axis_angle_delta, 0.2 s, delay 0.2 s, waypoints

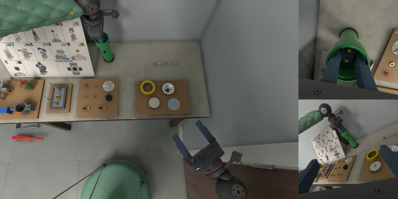R 411 -341 236, 82 57 -7, 49 -76 -43, 110. L 817 27 152, 2 1 -100, -100 -8 -2, 27. Camera 332 -200 789, 31 -1 -95, 5 -100 2

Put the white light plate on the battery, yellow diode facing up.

right position: 0.1 0.0 0.1; rotation: -0.63 -0.77 0.05 0.1
left position: -1.9 -2.1 7.0; rotation: -0.30 0.91 0.30 0.8; gripper: 2.8
